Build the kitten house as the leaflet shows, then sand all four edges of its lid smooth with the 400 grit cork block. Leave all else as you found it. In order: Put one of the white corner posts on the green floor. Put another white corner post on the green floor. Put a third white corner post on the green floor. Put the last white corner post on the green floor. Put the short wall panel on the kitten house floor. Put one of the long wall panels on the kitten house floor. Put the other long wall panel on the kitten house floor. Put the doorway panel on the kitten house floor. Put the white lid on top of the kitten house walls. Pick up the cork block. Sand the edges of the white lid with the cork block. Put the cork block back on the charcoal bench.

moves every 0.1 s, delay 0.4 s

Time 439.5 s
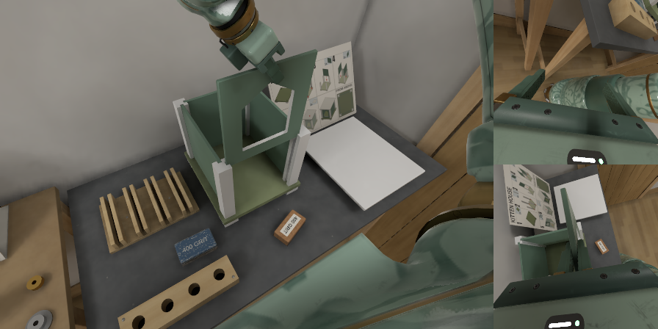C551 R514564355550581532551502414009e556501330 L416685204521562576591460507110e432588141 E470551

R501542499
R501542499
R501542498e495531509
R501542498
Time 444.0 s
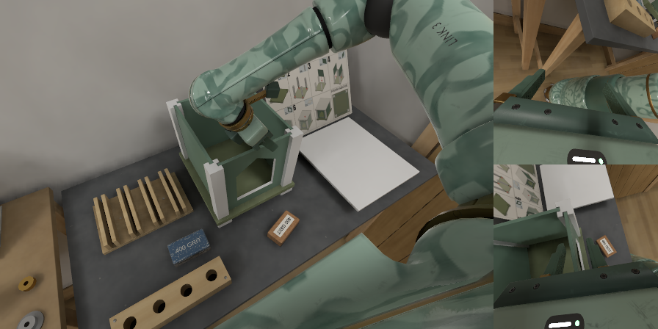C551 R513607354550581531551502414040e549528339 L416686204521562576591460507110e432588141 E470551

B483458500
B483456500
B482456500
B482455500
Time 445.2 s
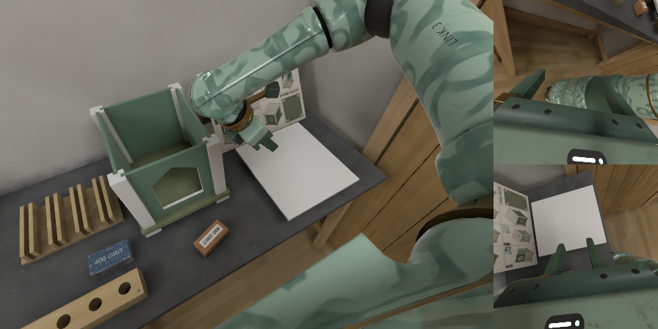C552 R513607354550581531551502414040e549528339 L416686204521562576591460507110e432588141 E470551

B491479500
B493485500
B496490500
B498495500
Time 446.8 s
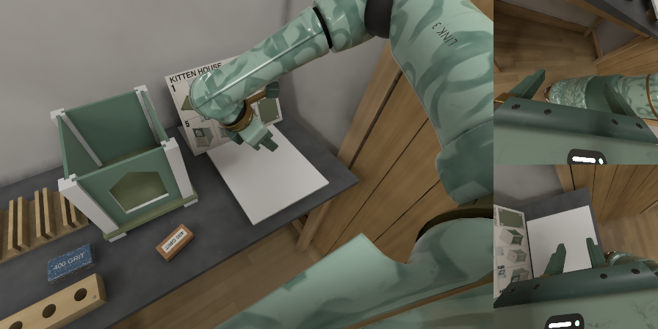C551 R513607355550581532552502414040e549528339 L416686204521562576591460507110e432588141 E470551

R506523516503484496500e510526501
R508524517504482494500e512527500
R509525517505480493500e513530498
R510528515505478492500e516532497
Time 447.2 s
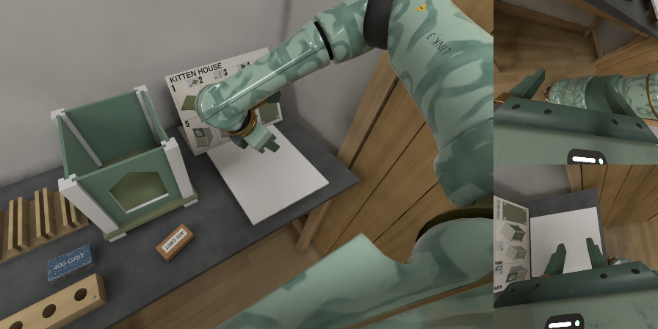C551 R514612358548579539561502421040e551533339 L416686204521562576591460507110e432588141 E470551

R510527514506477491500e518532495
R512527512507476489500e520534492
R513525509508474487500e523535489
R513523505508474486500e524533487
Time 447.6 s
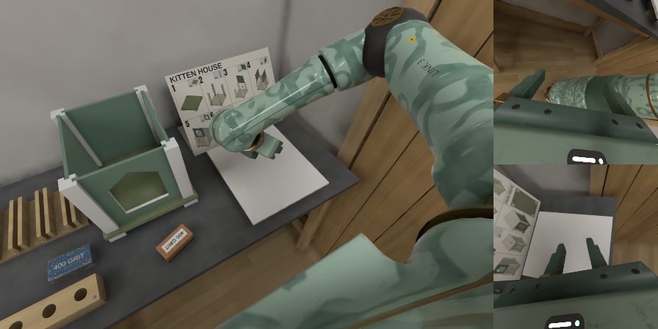C551 R517623366542572555580499439040e555545340 L416686204521562576591460507110e432588141 E470551

R514520501509473484500e525531485
R516516498510472480500e528528483
R517511494511472477500e529525481
R517507489512473475500e530521480
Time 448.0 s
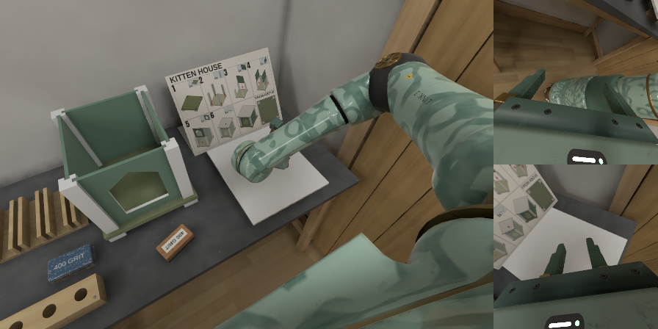C551 R522635371531560574595489470040e563559336 L416686204521562576591460507110e432588141 E470551

R517504485512474473500e530517479
R515501481513475473500e529513479
R514498478514476474500e528510479
R512496475515477474500e527507479
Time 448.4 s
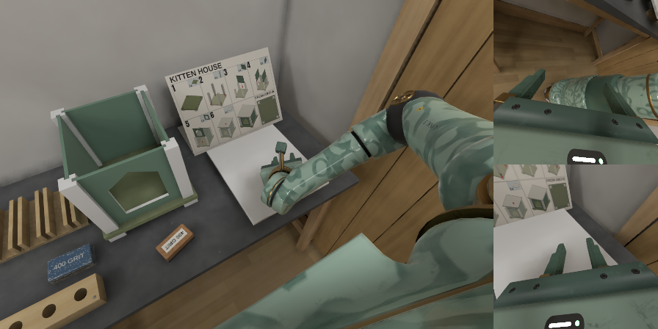C551 R529642370510538592590457508040e578573327 L416686204521562576591460507110e432588141 E470551

R510495472515479475500e524504480
R509494471515480477500e522502482
R507494471514482480500e520500484
R506494471513484482500e518499486
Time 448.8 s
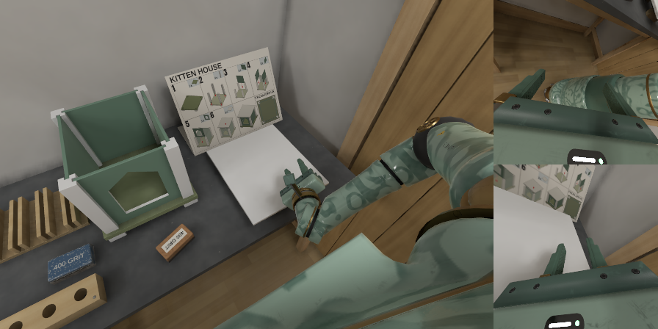C551 R535643363491521597564426522040e588577321 L416686204521562576591460507110e432588141 E470551

R505494473512486485500e515498488
R504494476511488487500e512497490
R504495480509490489500e510496492
R502497484507493492500e507498494
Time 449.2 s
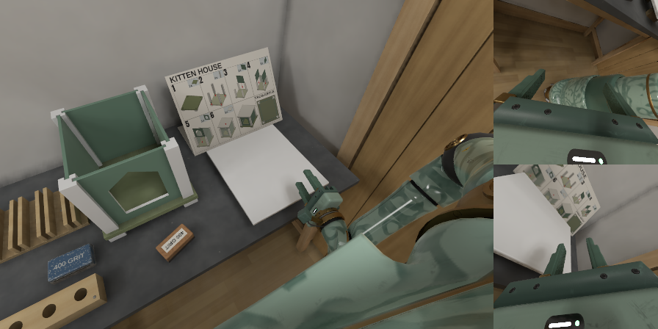C551 R539641351467507594528405516040e597578313 L416686204521562576591460507110e432588141 E470551

R501497489505495495500e505499496
R501498495
hold
hold
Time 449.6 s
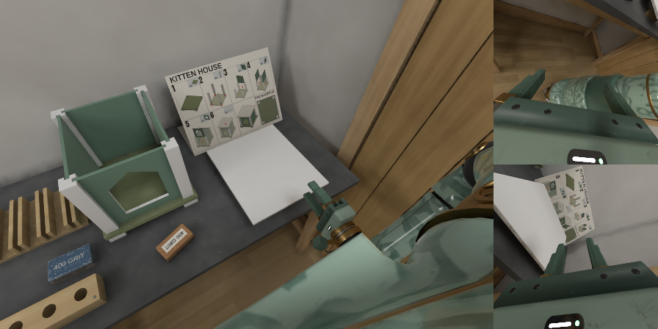C551 R541638340452500588506400503040e603577309 L416686204521562576591460507110e432588141 E470551

R500514500500499500503
R500529500
R500537500500500500500
R500540499
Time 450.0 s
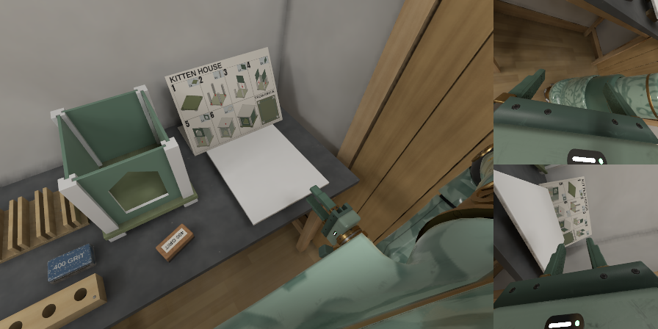C551 R542637337448498585501400499040e604576308 L416685204521562576591460507110e432588141 E470551

R500542499
R501541499
R501534500
R501526500
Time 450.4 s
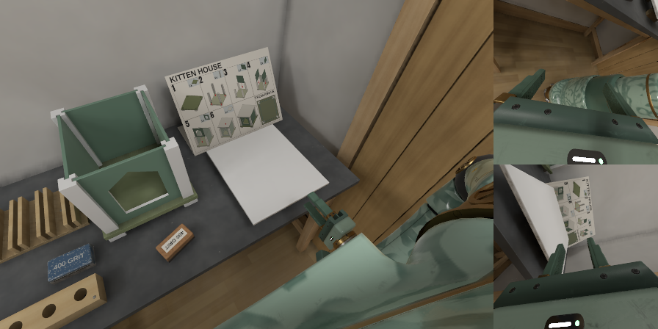C551 R542650337447498585501400498043e598587304 L416685204521562576591460507110e432588141 E470551

R500514500
R500504500
hold
R500500500
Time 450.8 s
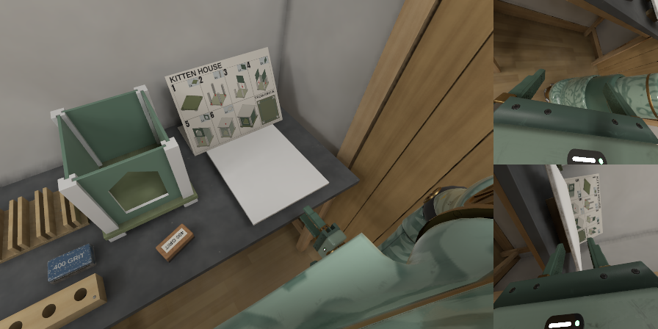C551 R542665337447498585502400498043e591597299 L416685204521562576591460507110e432588141 E470551

hold
hold
R495500508
R490499517
R487499522
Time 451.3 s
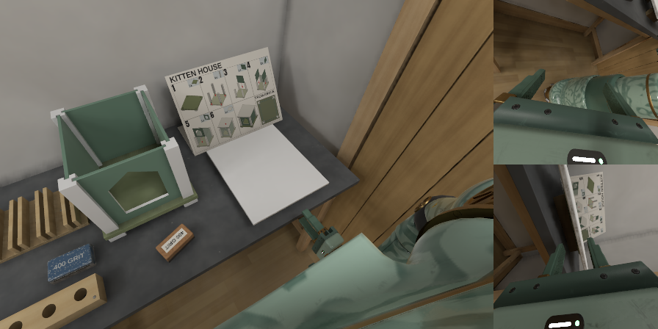C551 R542669337447499585501400499043e588599297 L416685204521562576591460507110e432588141 E470551

R487499522
R486499523e487499512
R486500523
R487500522
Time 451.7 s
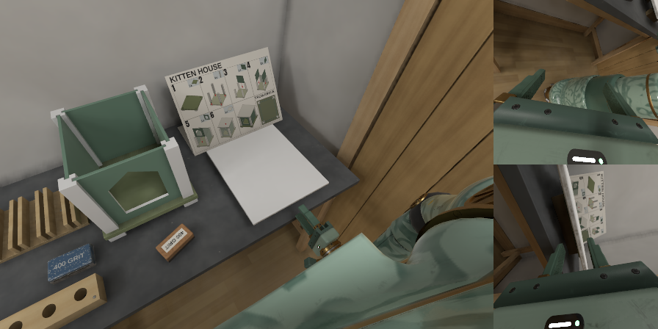C551 R539668342447498585501400499043e587599298 L416685204521562576591460507110e432588141 E470551

R489500520
R491500515
R493499511
R497499506
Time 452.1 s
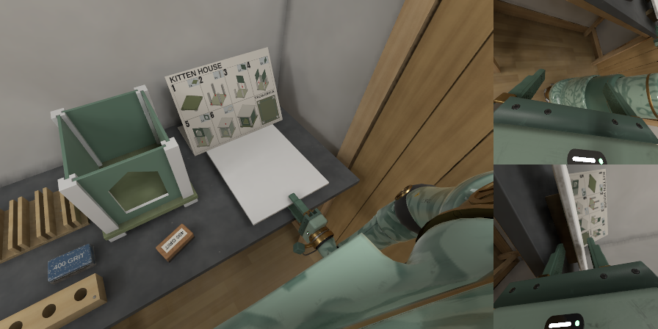C551 R533668352447498585501400499043e582599303 L416686204521562576591460507110e432588141 E470551

hold
hold
R500500500500500500460
R500500500500500500460
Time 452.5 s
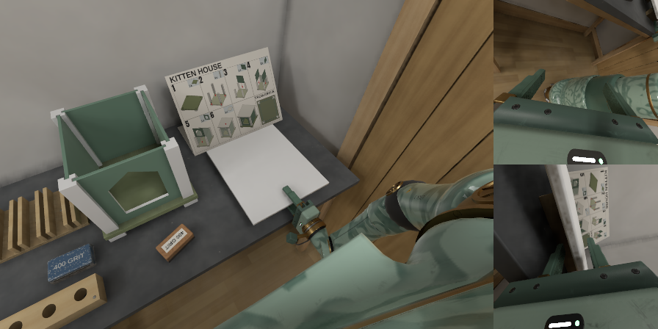C551 R529668358447499585501400499043e578599305 L416686204521562576591460507110e432588141 E470551

R500500500500500500462
hold
R501501499
R504501494
R507501489
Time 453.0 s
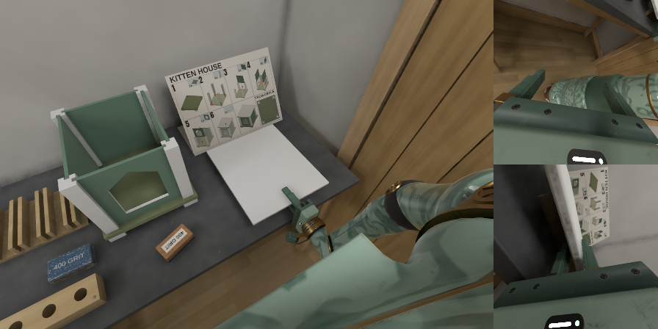C551 R529668358447499585501400499019e578599305 L416686204521562576591460507110e432588141 E470551

R509501485
R509501485
R506501490
R502501495500500500513
hold
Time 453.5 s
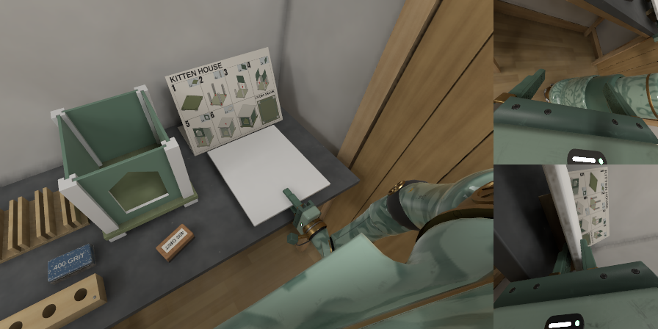C552 R530668356448499585501400499019e579599304 L416686204521562576591460507110e432588141 E470551

hold
hold
R500499501
R497500506
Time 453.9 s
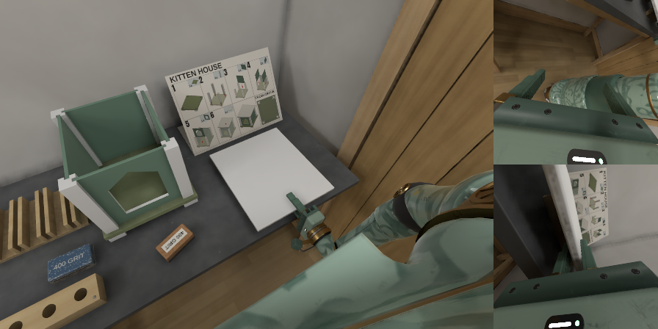C552 R532668353448499585501400500032e581599303 L416686204521562576591460507110e432588141 E470551

R494500511
R492500512
R493499512
R496500507
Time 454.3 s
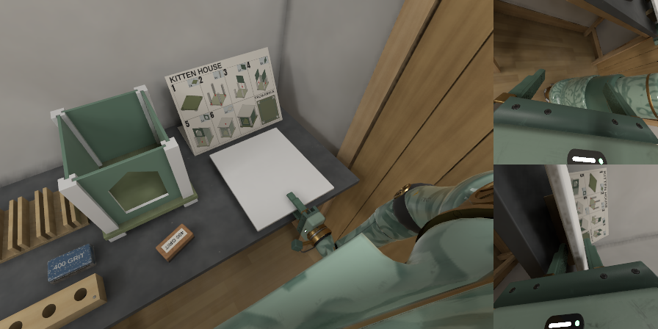C551 R532668353448499585501400499032e581599303 L416686204521562576591460507110e432588141 E470551

hold
hold
R500499500500500500468
hold
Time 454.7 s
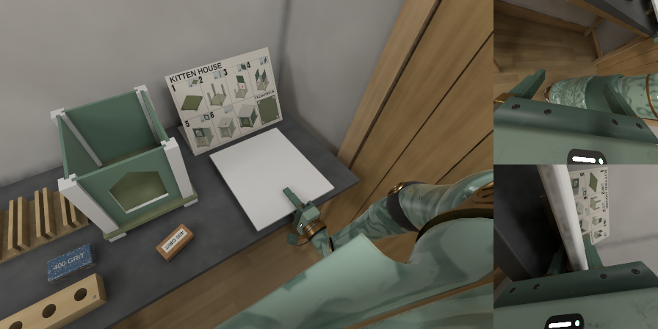C551 R529668358448499585501400499032e578599305 L416686204521562576591460507110e432588141 E470551

hold
hold
hold
hold
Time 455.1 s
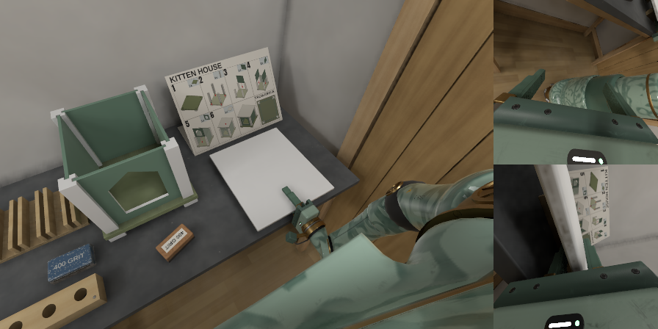C551 R529668358448498585501400499018e578599305 L416686204521562576591460507110e432588141 E470551

R500495500501500501500
R500490500503500502500
R500485500505500502500
R499482501507500504500
R499485501
R499490500
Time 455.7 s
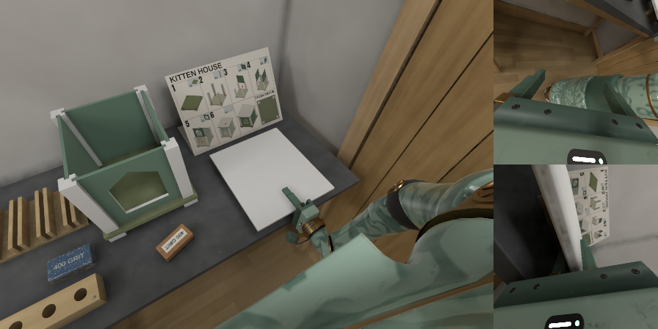C552 R529667358448499585501400500019e578599305 L416685204521562576591460507110e432588141 E470551

hold
hold
hold
hold
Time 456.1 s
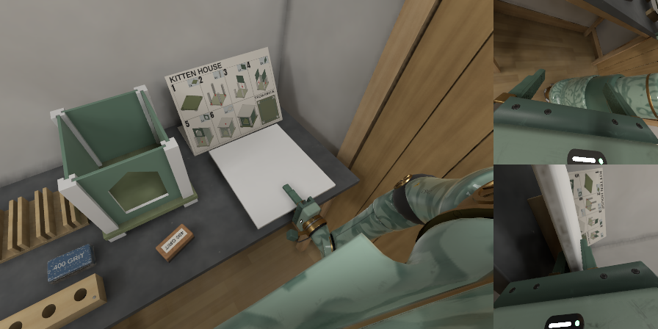C552 R529664358448497585502400498019e581597306 L416685204521562576591460507110e432588141 E470551

hold
hold
R499494499
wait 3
R500482500
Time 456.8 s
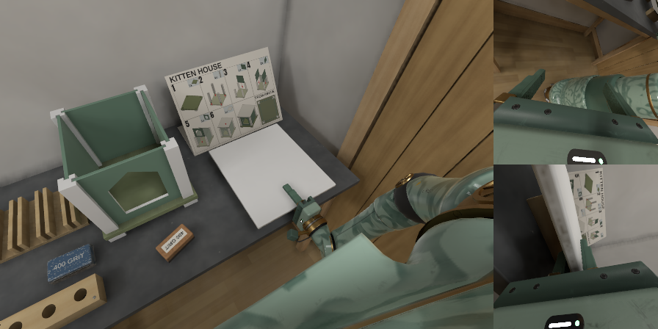C552 R529663358448497585502400498019e581596307 L416685204521562576591460507110e432588141 E470551

R500469500e512485510
R499458501
R498453500
R499450501
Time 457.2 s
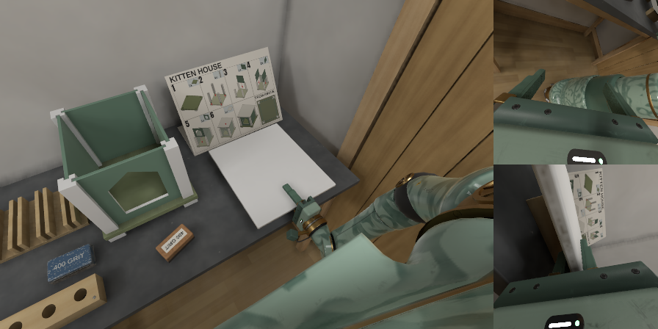C552 R529661357448498585502400499019e583594308 L416685204521562576591460507110e432588141 E470551

R499450501
R499449501
R499449500
R499450500
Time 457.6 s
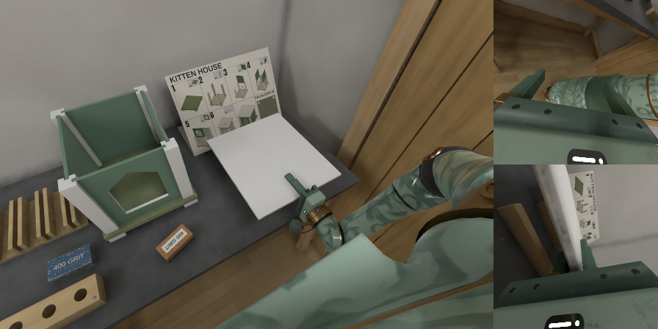C552 R529646357448498585502400499019e590585313 L416686204521562576591460507110e432588141 E470551

R499451501
R499451501
R498451500
R492455499
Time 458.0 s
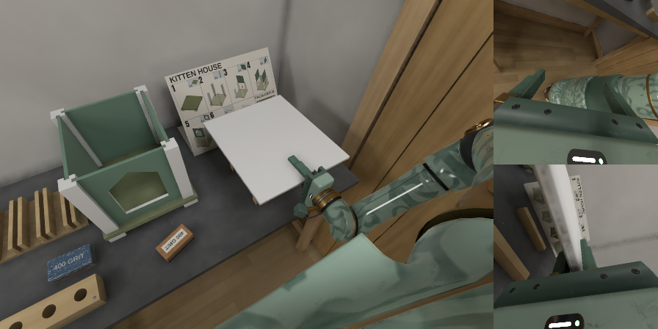C552 R529624357447498585502400499019e603568315 L416686204521562576591460507110e432588141 E470551

R484461498505501503500e499493503
R471475495e487506512
R461487493
R456494492
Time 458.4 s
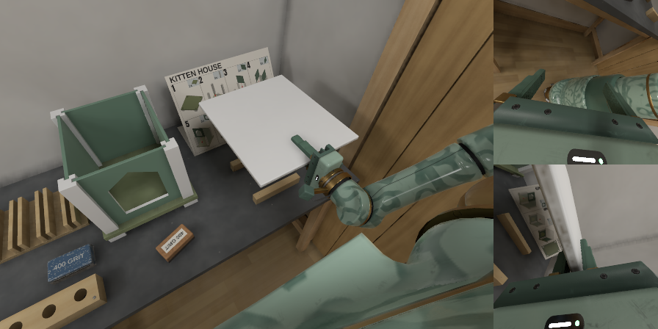C552 R528608357447498585502400498019e609559313 L416686204521562576591460507110e432588141 E470551

R455495492504498503500
R455496491
R456496491504498502500
R456496491
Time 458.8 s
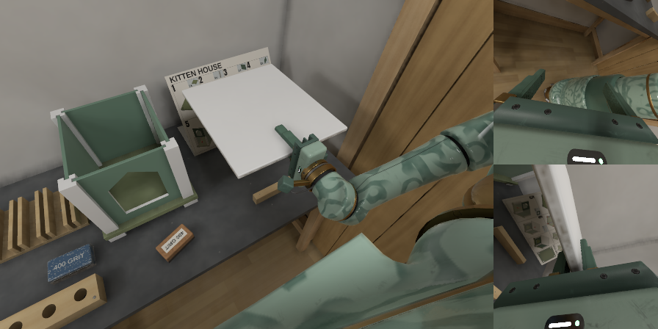C552 R513600355449498586502400498019e601562318 L416686204521562576591460507110e432588141 E470551

R456496491
R456496490e458521507
R456496490
R456495491504498503500
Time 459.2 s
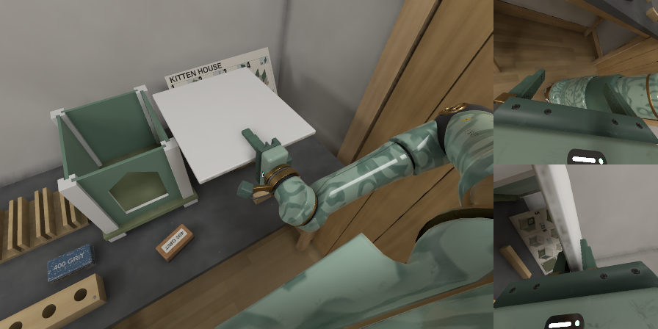C552 R496600352449499586501400499019e590571322 L416686204521562576591460507110e432588141 E470551

R456495492
R457495491
R457495491
R457496491504499502500
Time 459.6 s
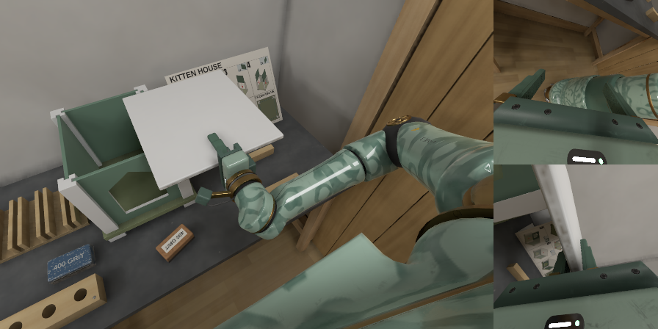C552 R477600348449499586501400499019e573580325 L416685204521562576591460507110e432588141 E470551

R457496491
R457496491e457503491
R457495491504500503500e457501490
R457495491e458500488
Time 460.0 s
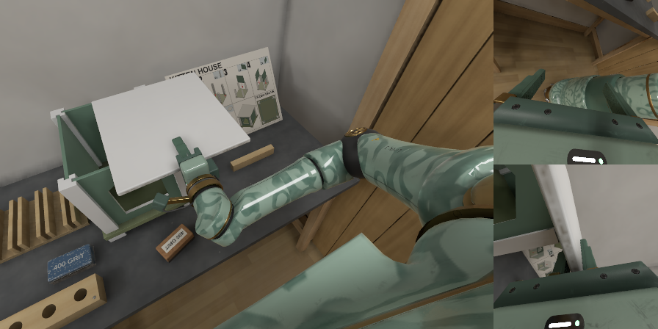C552 R458600345448499586501400500019e555586324 L416686204521562576591460507110e432588141 E470551

R460497491503499502500
R468499492
R479502494
R490508497
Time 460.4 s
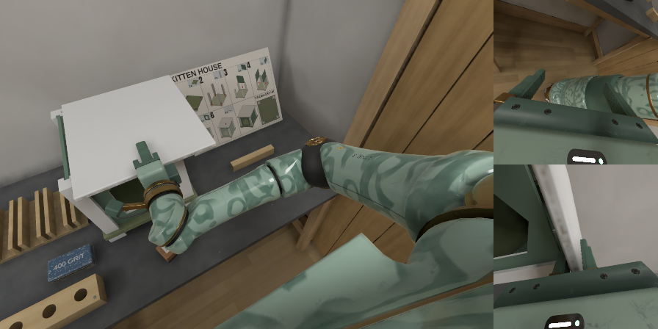C552 R437600341449500586501400500019e532588318 L416686204521562576591460507110e432588141 E470551

R498510499
R501506499
R502499499
hold
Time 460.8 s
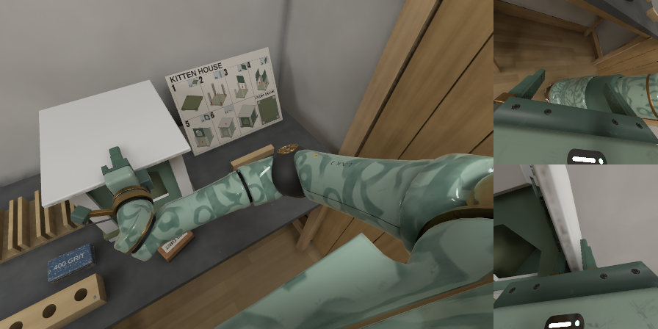C552 R426603338448501586500400501019e522588314 L416686204521562576591460507110e432588141 E470551

hold
hold
hold
hold
R502496500
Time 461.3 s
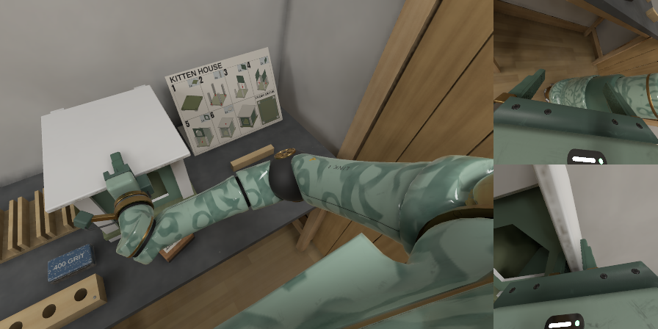C552 R426606338448501586500400501019e522588313 L416686204521562576591460507110e432588141 E470551

hold
R502495499506500504500
R501495499
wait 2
R501498500504500502500
R501501500503501501500
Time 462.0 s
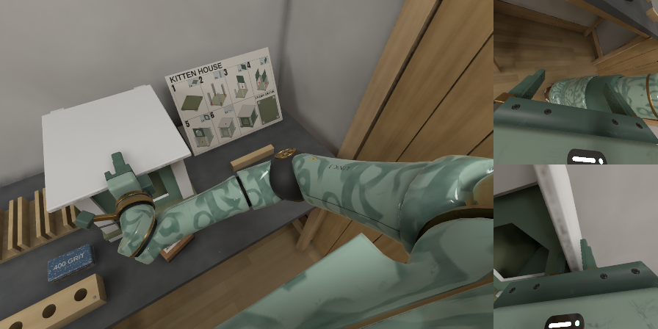C552 R426606338448499585502400499019e522589313 L416686204521562576591460507110e432588141 E470551

R501502500
R501502499500500500517
R501500499
hold
